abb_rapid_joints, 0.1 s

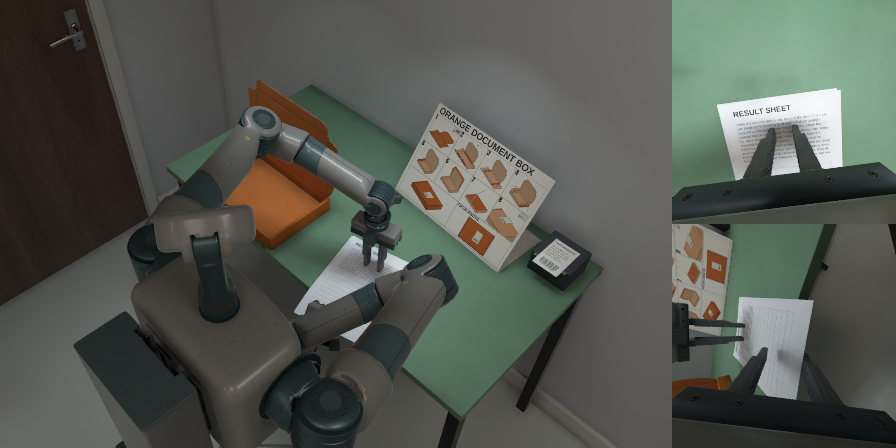R joints 80 -12 -132 127 21 -104 48, 421 97 808, 74 20 -64, -62 -17 -77, 60. L joints 91 28 -115 94 88 -65 -99, 623 151 814, 1 0 -100, 26 -97 0, 30. Torso joints 708. Base. Camera -255 -590 2223, 47 48 -74, 72 -69 1
T_ROB_R: MoveAbsJ [79.7,-11.7,-132.3,127.0,21.0,-103.9,48.1], vmax, fine, tool0;
T_ROB_R: g_MoveTo 60.3;
T_ROB_L: MoveAbsJ [90.5,28.3,-114.6,93.7,88.3,-65.5,-99.0], vmax, fine, tool0;
T_ROB_L: g_MoveTo 30.1;
Set_torso [708.3];
Set_base [0.0,0.0,0.0];

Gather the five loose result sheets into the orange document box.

T_ROB_R: MoveAbsJ [79.8,-11.7,-132.2,127.0,21.2,-103.9,48.1], vmax, fine, tool0;
T_ROB_R: g_MoveTo 20.3;
T_ROB_L: MoveAbsJ [90.3,28.3,-114.8,93.6,88.1,-65.3,-99.1], vmax, fine, tool0;
T_ROB_L: g_MoveTo 30.2;
Set_base [-0.1,-0.1,0.0];
